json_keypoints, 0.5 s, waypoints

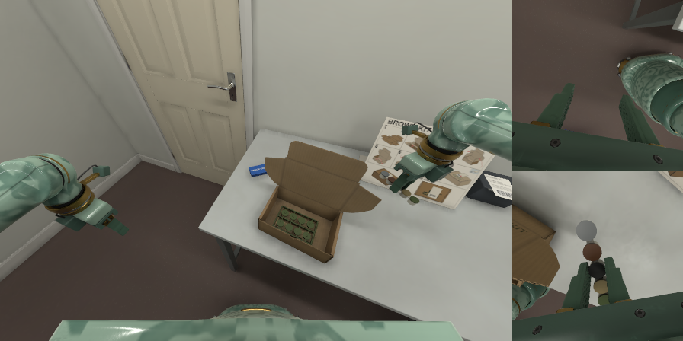R 419 -402 1008, -1 0 -100, 34 -94 0, 20. L 326 388 954, 0 0 -100, -34 -94 0, 60. Base. Head 0 49. Camera 135 1 1399, 66 0 -75, 0 -100 0
{"right": {"points": [420.3, -402.1, 1128.5, 412.6, -383.6, 1008.5, 426.3, -421.1, 1008.4]}, "left": {"points": [325.6, 387.9, 1074.0, 311.9, 350.5, 953.9, 339.5, 425.5, 954.0]}, "base": [0.0, 0.0, 0.000], "head": [0.002, 0.849]}

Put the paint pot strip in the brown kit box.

{"right": {"points": [420.3, -402.6, 1128.3, 413.3, -386.2, 1008.3, 425.5, -419.5, 1008.3]}, "left": {"points": [325.4, 387.5, 1074.1, 311.9, 350.1, 954.1, 339.4, 425.1, 954.2]}, "base": [-13.4, 41.3, -0.288]}
